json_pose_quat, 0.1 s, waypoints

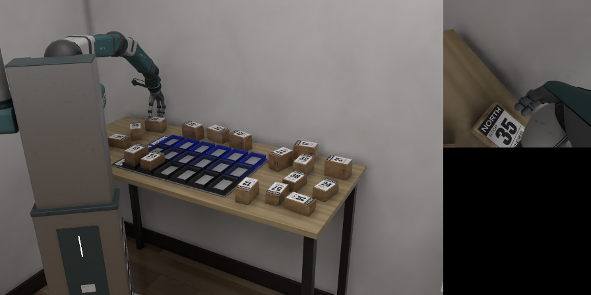R 712 -246 83, -22 19 -96, 83 -48 -29, 78, tips 15 0 125, 21 93 126, 4 94 125. Base. Camera -1471 -329 851, 91 -10 -40, -12 -99 -3
{"arm": {"position": [0.712, -0.246, 0.083], "rotation": [0.142, -0.858, -0.491, 0.049], "gripper": 0.078, "thumb": [0.015, 0.000, 0.125], "index": [0.021, 0.093, 0.126], "middle": [0.004, 0.094, 0.125]}, "base": [0.000, 0.000, 0.000]}

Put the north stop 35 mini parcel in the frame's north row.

{"arm": {"position": [0.713, -0.246, 0.077], "rotation": [0.141, -0.858, -0.491, 0.049], "thumb": [0.015, 0.000, 0.124], "middle": [0.004, 0.095, 0.125]}, "base": [0.000, 0.000, 0.001]}
